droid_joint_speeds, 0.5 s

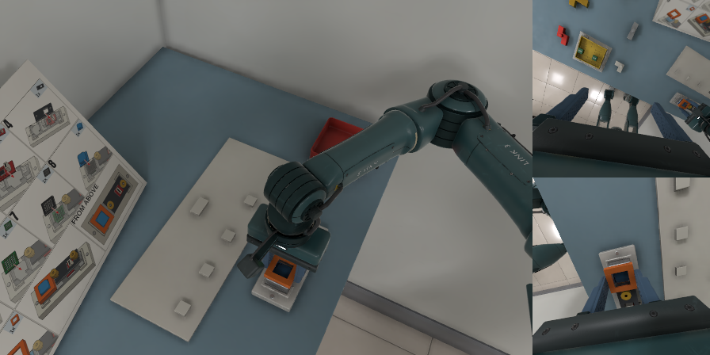R joints 76 62 -75 114 -95 95 -25, 414 -274 57, 0 0 -100, 97 -24 0, 45. L joints 135 11 -119 61 -44 97 -139, 507 88 329, 0 0 -100, 0 -100 0, 110. Torso joints 380. Base. Camera 393 62 739, 10 -59 -80, -98 -22 4

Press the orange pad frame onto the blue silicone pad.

[-0.05, 0.00, -0.03, -0.01, -0.05, -0.06, -0.03, 0.68, 0.00, 0.00, 0.00, 0.00, 0.00, 0.00, 0.00, 0.00, 0.000, 0.000, 0.000, 0.000]
